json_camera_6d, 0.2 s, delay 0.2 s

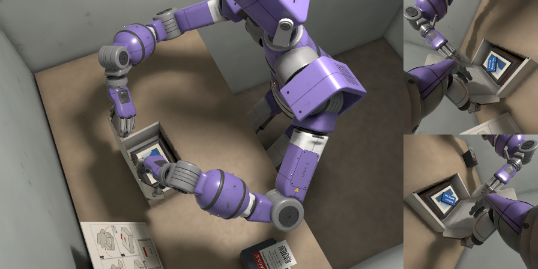R -266 -35 1239, -41 60 68, 59 75 -31, 65, tips 14 6 124, 21 86 126, 4 86 125, -12 86 122. L -152 141 1151, -41 60 68, 41 79 -45, 65, tips 14 -6 124, 21 -86 125, 4 -86 125, -12 -86 121. Base. Camera 2092, 0 -44 -90
{"right": {"position": [-0.266, -0.035, 1.239], "rotation": [0.701, -0.274, 0.658, 0.586, 0.748, -0.313], "gripper": 0.065, "thumb": [0.014, 0.006, 0.124], "index": [0.021, 0.086, 0.126], "middle": [0.004, 0.086, 0.125], "ring": [-0.012, 0.086, 0.122]}, "left": {"position": [-0.152, 0.141, 1.151], "rotation": [0.816, -0.090, 0.572, 0.406, 0.794, -0.453], "gripper": 0.065, "thumb": [0.014, -0.006, 0.124], "index": [0.021, -0.086, 0.125], "middle": [0.004, -0.086, 0.125], "ring": [-0.012, -0.086, 0.121]}, "base": [0.000, 0.000, 0.000]}

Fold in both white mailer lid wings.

{"right": {"position": [-0.240, -0.023, 1.229], "rotation": [0.771, -0.175, 0.613, 0.489, 0.779, -0.393], "gripper": 0.062, "thumb": [0.017, 0.010, 0.125], "index": [0.021, 0.086, 0.126], "middle": [0.004, 0.086, 0.126], "ring": [-0.014, 0.086, 0.122]}, "left": {"position": [-0.152, 0.112, 1.162], "rotation": [0.750, -0.201, 0.630, 0.517, 0.772, -0.369], "gripper": 0.062, "thumb": [0.017, -0.008, 0.125], "index": [0.021, -0.085, 0.125], "middle": [0.004, -0.086, 0.125], "ring": [-0.013, -0.085, 0.121]}, "base": [0.000, 0.000, 0.000]}
